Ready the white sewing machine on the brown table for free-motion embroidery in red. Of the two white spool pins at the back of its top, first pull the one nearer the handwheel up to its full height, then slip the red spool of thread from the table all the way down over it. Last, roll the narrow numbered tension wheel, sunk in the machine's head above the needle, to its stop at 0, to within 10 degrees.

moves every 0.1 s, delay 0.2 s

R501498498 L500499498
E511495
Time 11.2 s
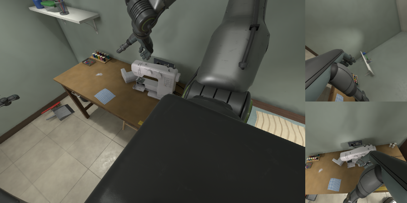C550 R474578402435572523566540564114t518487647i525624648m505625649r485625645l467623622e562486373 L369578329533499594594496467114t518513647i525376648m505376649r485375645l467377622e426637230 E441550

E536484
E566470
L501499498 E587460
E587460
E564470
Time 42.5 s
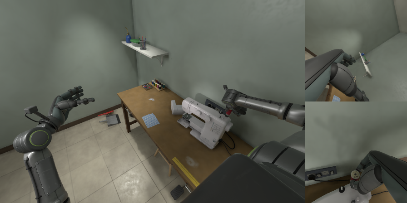C538 R633647418501590544600500498010t518536648i519575649m508553575r488551566l474550561e643576322 L422581373570499571571496430114t518513647i525376648m505376649r485375645l467377622e431640259 E466538

R499510498
R499507498
hold
R500500498
hold
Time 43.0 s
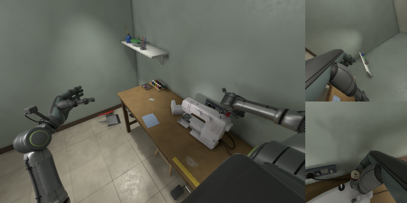C538 R633652418501590544600500498010t518536648i519575649m508553575r488551566l474550561e642583321 L422581373570499571571496430114t518513647i525376648m505376649r485375645l467377622e431640259 E466538

hold
R500499498t500506499i500494499
Rt499500500i500499500
Rt500499500i500501500
hold
R500499497t500499500i500501500
R500498495t500499500i500501500
R499494487499498498500t500495500i500505500m500500501r500500501
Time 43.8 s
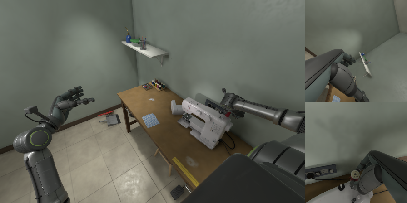C538 R633652418501590544600500498012t518535648i519576649m508553575r488551566l474550561e642583321 L422581373570499571571496430114t518513647i525376648m505376649r485375645l467377622e431640259 E466538

R496490479498494494500t500492500i500509500m500500502r500499502l500500503
R486487475497489489500m500498509r500497507l500499504
R474488477496485484500m499498509r500498505l501497507
R458495489495483481500m499499509r500497505l501498504
R446502503494482480500m499500505r500499506
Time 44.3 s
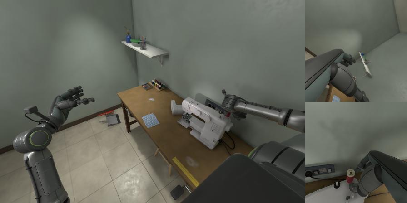C538 R632650413504591542600494504023t518528648i518584649m508553578r488550569l474549563e644579318 L422581373570499571571496430114t518513647i525376648m505376649r485375645l467377622e431640259 E466538

R437507514494482480500i499500500m500500503l500500502
R433509519495482480500m500500502r500501504
R430509520495481479500l500500502
R429509519495481478500m500501501l501500502
R429509519495481478500
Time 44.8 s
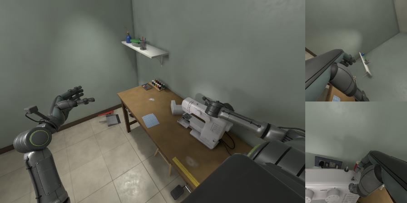C538 R612651414519591537590469530025t518526648i518586649m507551587r488548578l474547568e632606319 L422581373570499571571496430114t518513647i525376648m505376649r485375645l467377622e431640259 E466538

R429510519495480478500
R431514522495479478500l500499501
R435519526494478477500
R446529532494477476500
R458538537494477475500
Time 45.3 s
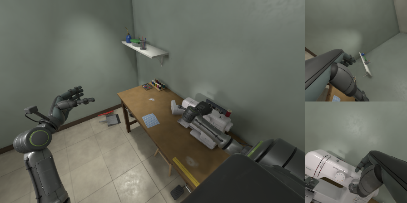C538 R584655422536585537564448556025t518526648i518586649m507552588r488548578l475547570e602635320 L422581373570499571571496430114t518513647i525376648m505376649r485375645l467377622e431640259 E466538

R472543538495478477500
R484544537495480480500
R496534530497485486500
R505522524498490492500
R507511514
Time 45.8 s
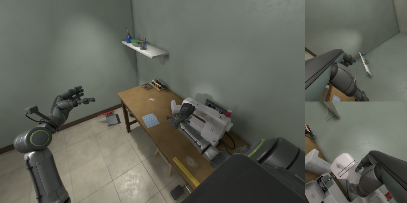C538 R569670438551574543525439575025t518526648i518586649m507552588r488548578l474546571e582644320 L422581373570499571571496430114t518513647i525376648m505376649r485375645l467377622e432640259 E466538

hold
R501500501501499500500
hold
hold
hold
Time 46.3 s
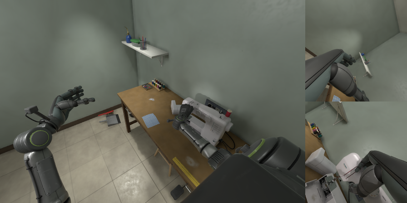C538 R571676444553571546514439578025t518526648i518586649m507552588r488548578l474546571e580643322 L422581373570499571571496430114t518513647i525376648m505376649r485375645l467377622e432640259 E466538

R501499500
R502499501500500499500
R503499503
R503499503
R503498503
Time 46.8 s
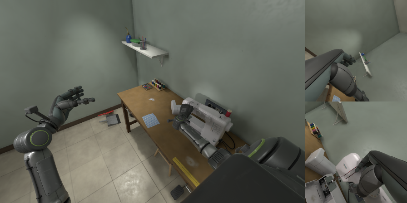C538 R571676445553571547513439578025t518526648i518586649m507552588r488548578l474546571e580643323 L422581373570499571571496430114t518513647i525376648m505376649r485375645l467377622e432640259 E466538

R503498502
R503498502
R503498502
R504499502
R500499498
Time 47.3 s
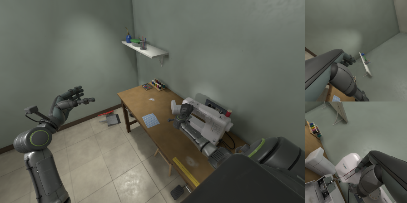C538 R572676447553570547513439578024t518526648i518585649m507552588r488548578l474546571e581642324 L422581373570499571571496430114t518513647i525376648m505376649r485375645l467377622e432640259 E466538

hold
Ri499504500
hold
Ri500503500
hold
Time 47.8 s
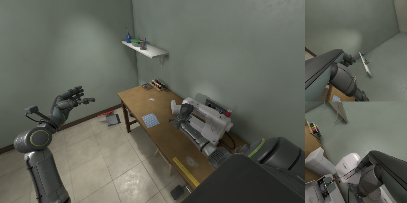C538 R572676447553571547513439578025t518526648i518585649m507552588r488548578l474546571e581642324 L422581373570499571571496430114t518513647i525376648m505376649r485375645l467377622e432640259 E466538

R500497498i499503500
R501494499
R502491500
R503488500i499503501
R503486499
R503486499500500500500i498506501
R503486499
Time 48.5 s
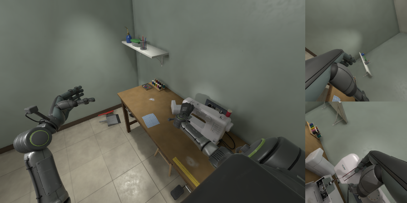C538 R573674447553571547513439578023t518526648i519582649m507552588r488548578l474546571e582642324 L422581373570499571571496430114t518513647i525376648m505376649r485375645l467377622e432640259 E466538

R503487500i498508501
R503487500i498509501
R501486500i498510501
R501487499i498511501
Ri498510501
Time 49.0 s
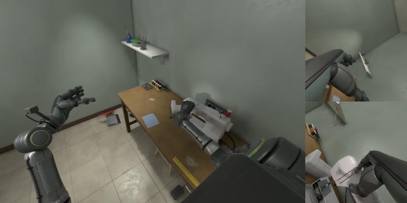C538 R573669447553571547513439578023t518526648i518582649m507552588r488548578l474546571e584641325 L422581373570499571571496430114t518513647i525376648m505376649r485375645l467377622e432640260 E466538

Ri499505501
Ri499503501
Ri500502500
Ri500501500
Ri500499500
R496497495
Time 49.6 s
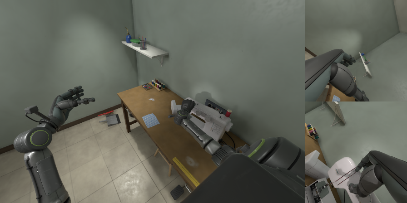C538 R573666447553571547513439578027t518526648i517590650m507552588r488548578l474546571e585640325 L422581373570499571571496430114t518513647i525376648m505376649r485375645l467377622e432640260 E466538

R489495490t500498500
R475491486499500502500t499494500i500502499
R462486485497500504500t500491500i501505499
R452482486495500506500
R446479486494500507500
R445479487493500507500t500498500
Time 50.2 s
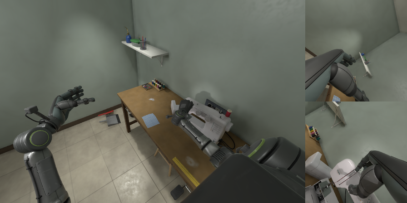C538 R566664443552572546514440579033t518521648i517591649m507552588r488548578l474546571e582642324 L422581373570499571571496430114t518513647i525376648m505376649r485375645l467377622e431640259 E466538

R447480487493500507500
R456483490494500506500
R466487492496500505500
R479491494
R489495496499500502500
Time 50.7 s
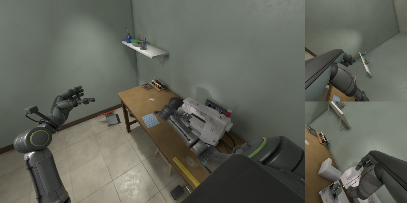C538 R544657438544581539519449584039t518517648i518595649m507552588r488548578l474546571e568644327 L422581373570499571571496430114t518513647i525376648m505376649r485375645l467377622e432640259 E466538

hold
hold
hold
hold
hold
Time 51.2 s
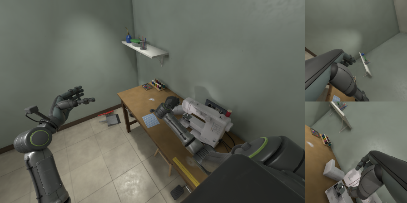C538 R539655437542583537521451585039t518517648i518595649m507552588r488548578l474546571e564644328 L422581373570499571571496430114t518513647i525376648m505376649r485375645l467377622e432640259 E466538

hold
hold
hold
hold
hold
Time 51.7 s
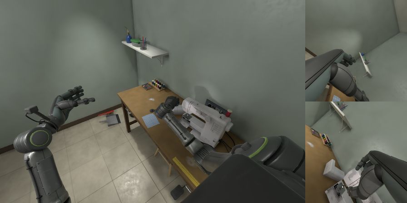C538 R539655437542583537521451585039t518517648i518595649m507552588r488548578l474546571e564644328 L422581373570499571571496430114t518513647i525376648m505376649r485375645l467377622e432640259 E466538

done
